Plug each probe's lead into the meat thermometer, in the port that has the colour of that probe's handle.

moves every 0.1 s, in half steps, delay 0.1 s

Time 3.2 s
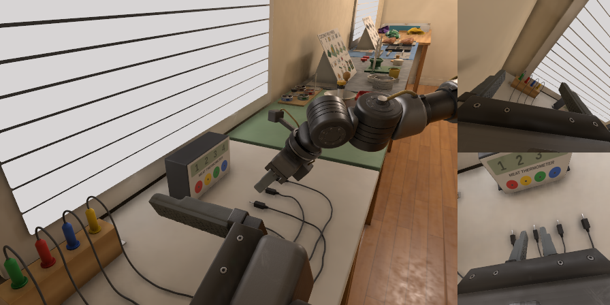C526 R515600395453583529551499586026e618541383 L478543288415507553547463580110e593545223

R499558497490498484500
R501528496
R502508501
hold
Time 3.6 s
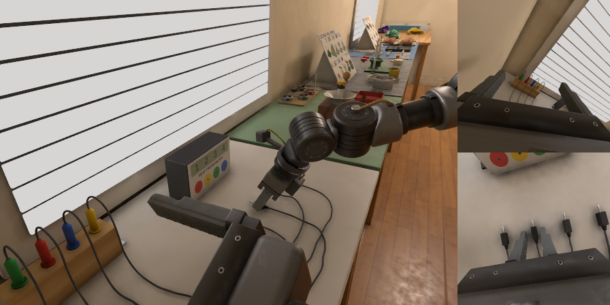C526 R515608395459588525551500586026e614542381 L478543288415507553547463580110e593545223

hold
R498498499500500500474
hold
R501500498
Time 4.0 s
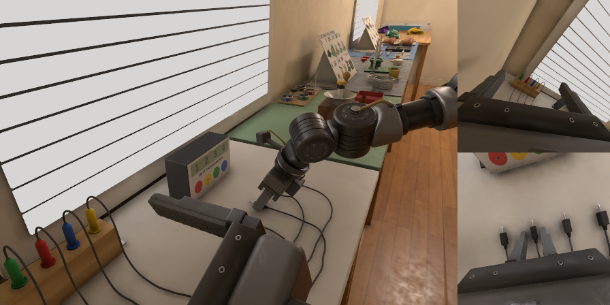C526 R515608395459588525551500586018e614542381 L478543288415507553547463580110e593545223

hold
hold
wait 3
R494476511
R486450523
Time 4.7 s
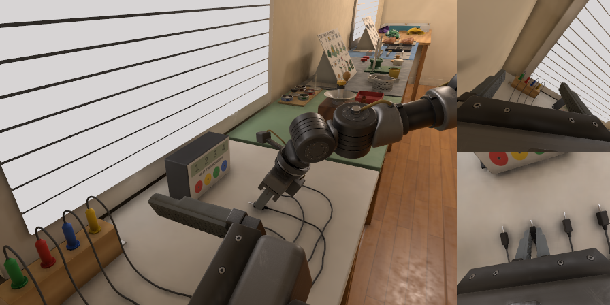C526 R515608395459588525551500586011e614542381 L478543288415507553547463580110e593545223

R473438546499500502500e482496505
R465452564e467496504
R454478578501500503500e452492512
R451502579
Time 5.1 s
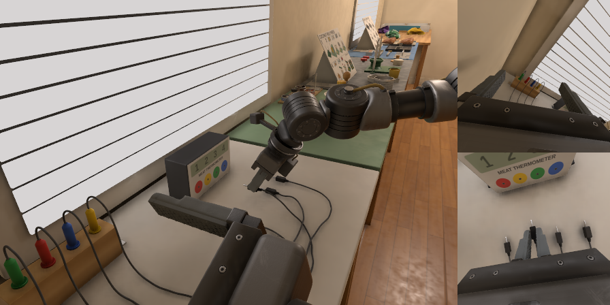C526 R510598405458587524551500586012e608541382 L478543288415507553547463580110e593545223

R448516569
R451518556
R459514535
R473508519
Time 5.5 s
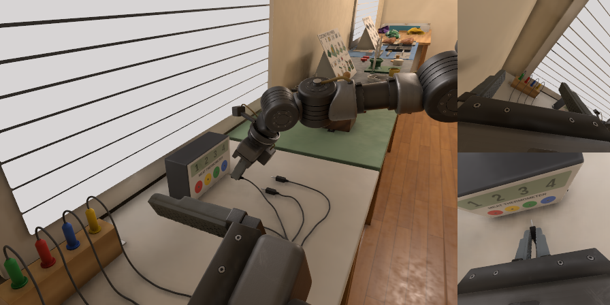C526 R500601417458587525551500586011e596537387 L478543288415507553547463580110e593545223

R485504508
R492502504
hold
hold
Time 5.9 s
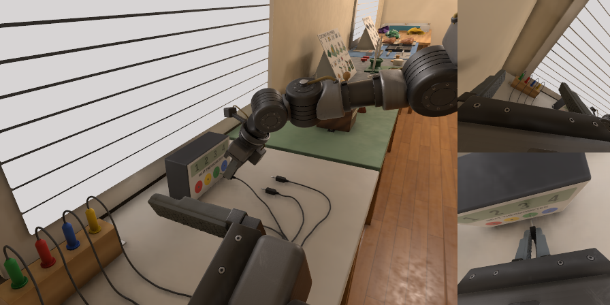C526 R497602419457587525551500586011e593536388 L478543288415507553547463580110e593545223

hold
R497498501
R492498504
R489498507
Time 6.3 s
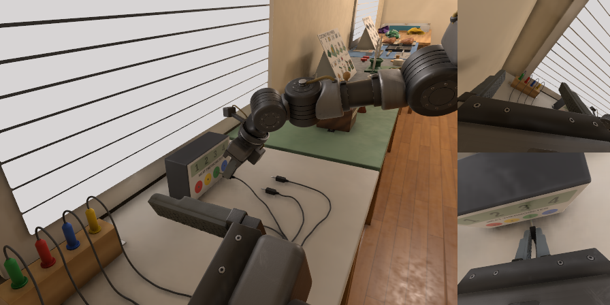C526 R496602420457587525551500586011e593536388 L478543288415507553547463580110e593545223

R487500508
R484500510
R480500510
R477498514
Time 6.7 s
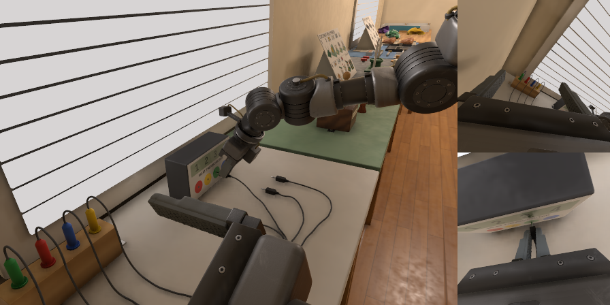C526 R493602421458587525551500586011e589535389 L478543288415507553547463580110e593545223

R474498517
R476498515
R484500510
R494500504e507506492
